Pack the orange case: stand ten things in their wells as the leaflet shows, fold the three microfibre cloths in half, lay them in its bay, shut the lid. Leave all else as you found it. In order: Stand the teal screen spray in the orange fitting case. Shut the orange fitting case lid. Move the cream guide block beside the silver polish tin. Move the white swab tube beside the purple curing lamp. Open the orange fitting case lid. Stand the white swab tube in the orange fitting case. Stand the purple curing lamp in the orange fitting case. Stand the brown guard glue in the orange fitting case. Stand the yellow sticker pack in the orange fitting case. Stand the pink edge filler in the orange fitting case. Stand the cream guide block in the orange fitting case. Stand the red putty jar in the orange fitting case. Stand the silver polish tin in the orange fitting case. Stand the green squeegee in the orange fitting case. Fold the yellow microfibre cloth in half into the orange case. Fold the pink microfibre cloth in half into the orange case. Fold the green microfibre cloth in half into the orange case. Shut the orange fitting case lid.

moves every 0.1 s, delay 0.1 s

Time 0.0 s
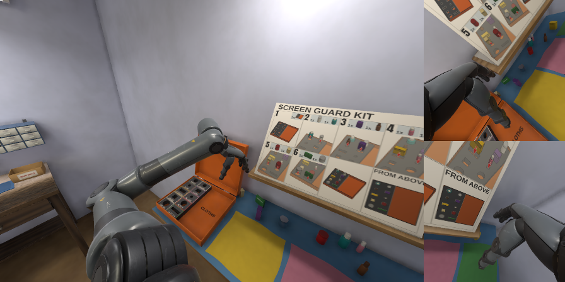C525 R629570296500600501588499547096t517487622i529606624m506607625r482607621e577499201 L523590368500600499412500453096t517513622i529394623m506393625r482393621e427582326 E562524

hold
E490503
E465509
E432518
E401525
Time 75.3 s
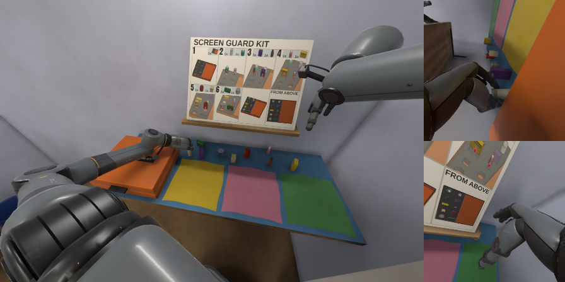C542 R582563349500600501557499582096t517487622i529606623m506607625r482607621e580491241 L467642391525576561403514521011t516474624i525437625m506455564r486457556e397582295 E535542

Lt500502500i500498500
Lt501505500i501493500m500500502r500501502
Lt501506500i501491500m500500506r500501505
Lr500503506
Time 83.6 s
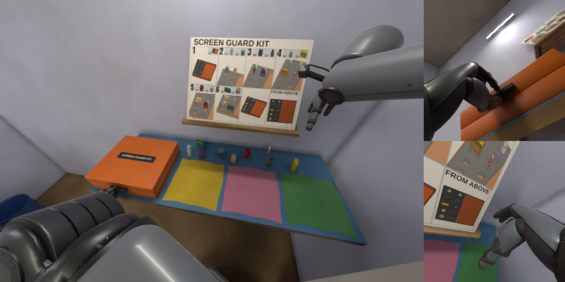C543 R583563349500600501557499582096t517487622i529606623m506607625r482607621e580491240 L395642326518511598499599489004t517471623i524445623m506456573r487460565e429611224 E535542

L500486501497500501500t500498500i501494502m500500502r500500502
L501486502496500501500i501491503m500500503
L501485503496500501500i501491502
L500484503496500500500i500497501
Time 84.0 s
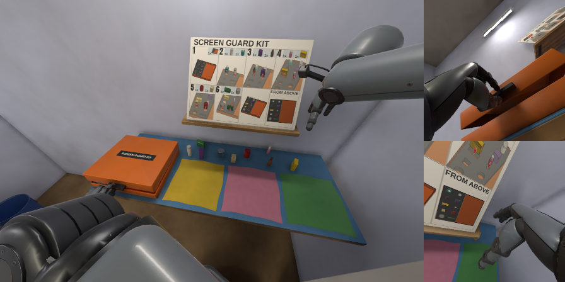C542 R582563349500600501557499582096t517487622i529606623m506607625r482607621e580491241 L395636327518516597497599484007t517471624i525438625m506456575r487460567e429608220 E535542

L500484503496500500500
L501484503496500501500t499498500i500501500
L500490502497500501500t499497500
hold
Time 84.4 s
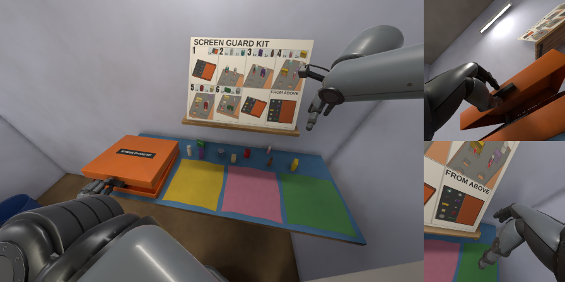C542 R582563349500600501557499582096t517487622i529606623m506607625r482607621e580491241 L395630328518522596497598479008t517471624i525438625m506456575r487460567e429605217 E535542

L500499500t500496500
Lt500496499
L500499500t500495499
L501494502499501500500
L501488503498503501500
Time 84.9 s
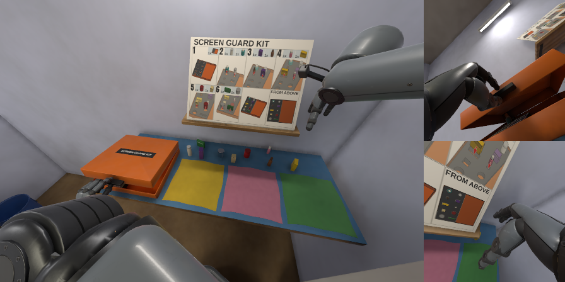C543 R582563349500600501557499582096t517487622i529606623m506607625r482607621e580491240 L395630328518522596497597478006t517470624i525438625m506456575r487460567e429605216 E535542

L500481505495505501500
L500476508493506500500
L501472510491507499500t501496499
L501470512490508498500
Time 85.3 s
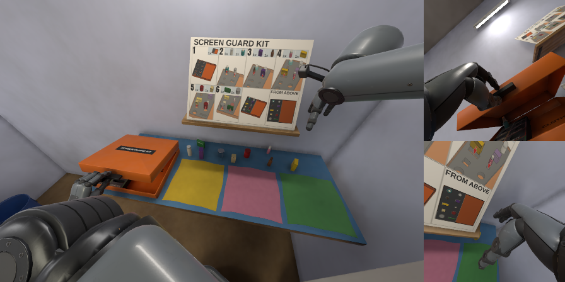C542 R583563349500600501557499582096t517487622i529606623m506607625r482607621e580491241 L396620331527532591494595468005t516469624i525438625m506456575r487460567e422597213 E535542

L501469514490509498500
L502470516491509498500
L502471517491508498500t501498499e478483507
L502471518490507498500e482489510
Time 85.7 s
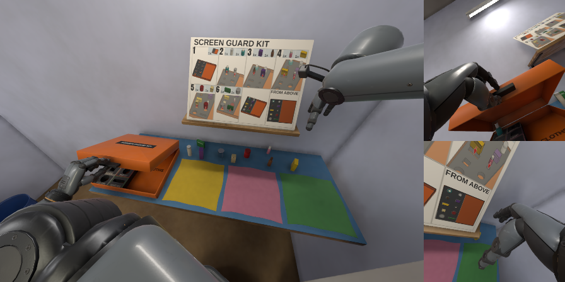C542 R583563349500600501557499582096t517487622i529606623m506607625r482607621e580491241 L397607338540544580492589455004t517468623i525438625m506456575r487460567e411587214 E535542

L502472519490507498500e483491512
L503473520490506498500t500499499e482491514
L503474521491503499500e484492514
L504474521491500501500t500499500e486492513
